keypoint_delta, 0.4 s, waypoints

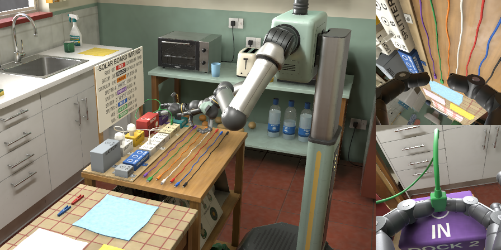R -161 881 2365, -90 26 36, 39 9 91, 9, tips 0 -13 127, 23 77 145, 0 13 130, -23 77 145. L 37 818 1971, -60 77 -21, 75 46 -47, 20, tips 0 20 129, 23 -103 129, 0 -17 131, -23 -98 133. Base. Camera 947, 0 37 93, 100 -1 0

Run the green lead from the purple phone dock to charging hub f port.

R503510498504503506496502490t500515491i500501500m500475484r500500500 L499500500504502498497498502t500500500i500499501m500499500r500496496 B500500500
